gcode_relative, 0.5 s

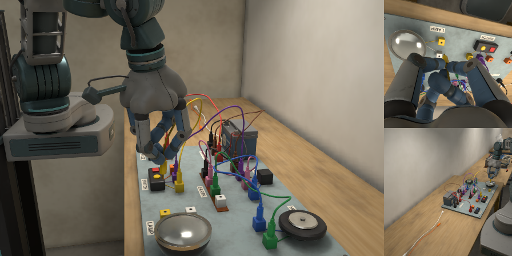R 297 -459 1015, 15 17 -97, 52 82 22, 0, tips 0 -20 157, 10 0 157, 0 -23 109, -10 0 157. Base. Camera 251 -1026 1247, 16 93 -32, 99 -17 1

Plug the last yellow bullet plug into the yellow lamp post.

G91 G1 X0.5 Y-2.6 Z-51.1 A0.0 B-0.4 C0.2 S0.0
